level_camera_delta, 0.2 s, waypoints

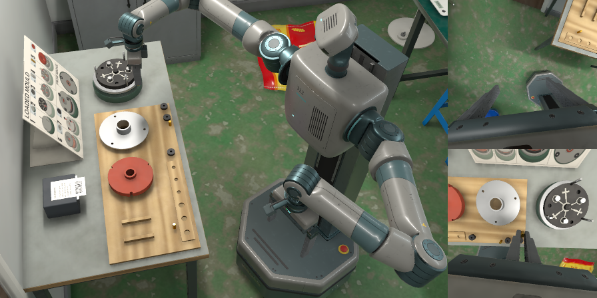R -274 1432 1435, 0 100 0, -11 0 99, 10. L 222 1315 727, 0 100 0, -60 0 80, 128. Base. Camera 1608, 3 79 61, 100 -3 0

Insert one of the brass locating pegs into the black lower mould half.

R498503506499500500490 L498497506499500500500 B487475500
